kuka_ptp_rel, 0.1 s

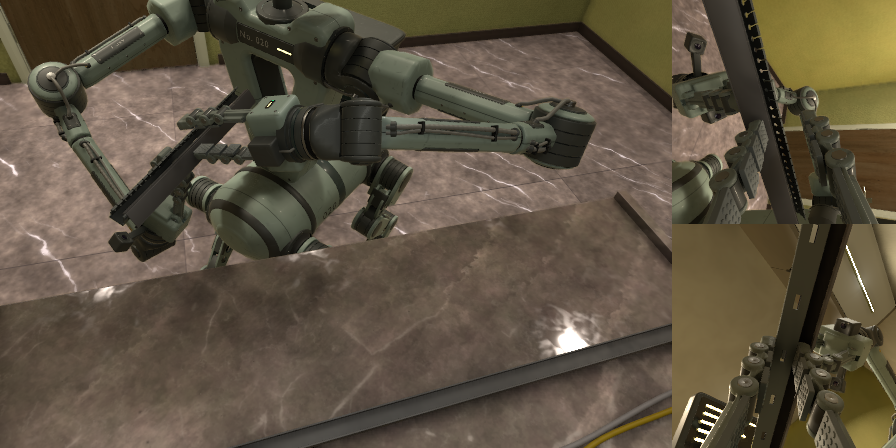R joints 81 10 -114 85 74 94 110, 481 134 96, -8 39 92, -18 90 -40, 19. L joints -30 98 52 118 157 -56 37, 446 162 142, 19 -91 -36, 7 -36 93, 35. Torso joints 178. Camera 791 601 578, -56 -35 -75, -57 82 5

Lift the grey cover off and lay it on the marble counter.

R: GRIP(0.0)
L: PTP_REL {A1 -0.16, A2 -0.10, A3 -0.18, A4 0.17, A5 -0.11, A6 0.19, A7 -0.24}
L: GRIP(35.1)
